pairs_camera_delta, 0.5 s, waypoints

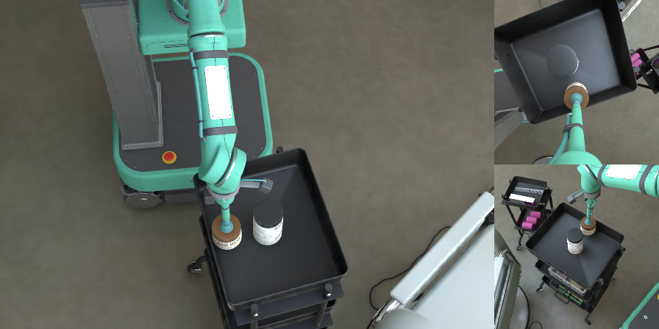R -49 149 1652, 0 48 88, 10 87 -48, 0. Camera 2291, 0 -48 -88

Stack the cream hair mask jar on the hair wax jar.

position x=+0 y=-54 z=-97 rotation rx=+0.2 ry=-0.1 rz=+0.0
